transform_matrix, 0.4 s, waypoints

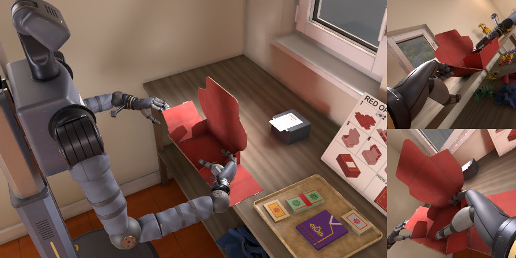R 521 -122 837, -2 99 -16, 100 3 3, 83, tips 23 -12 123, 24 84 126, 8 87 126, -10 40 66, -21 39 60. L 453 237 806, 51 -54 -67, -46 49 -75, 54, tips 15 -12 124, 21 -81 125, 4 -81 125, -12 -82 122, -27 -84 109. Base. Camera 24 -1022 1808, 32 71 -63, 89 -45 -5
right matrix: -0.039 0.999 -0.020 0.521 0.164 0.026 0.986 -0.122 0.986 0.035 -0.165 0.837; gripper: 0.083; thumb: 0.023 -0.012 0.123; index: 0.024 0.084 0.126; middle: 0.008 0.087 0.126; ring: -0.010 0.040 0.066; little: -0.021 0.039 0.060
left matrix: -0.728 -0.457 0.511 0.453 -0.685 0.485 -0.543 0.237 0.000 -0.746 -0.666 0.806; gripper: 0.054; thumb: 0.015 -0.012 0.124; index: 0.021 -0.081 0.125; middle: 0.004 -0.081 0.125; ring: -0.012 -0.082 0.122; little: -0.027 -0.084 0.109
base: 0.000 0.000 0.000

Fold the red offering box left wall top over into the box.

right matrix: -0.045 0.999 -0.019 0.524 0.158 0.026 0.987 -0.121 0.986 0.041 -0.159 0.829; gripper: 0.044; thumb: 0.017 0.023 0.126; index: 0.022 0.071 0.124; middle: 0.006 0.073 0.123; ring: -0.010 0.040 0.063; little: -0.020 0.039 0.057
left matrix: -0.728 -0.458 0.510 0.454 -0.685 0.485 -0.543 0.237 0.001 -0.745 -0.667 0.806; index: 0.020 -0.082 0.125; middle: 0.004 -0.082 0.125
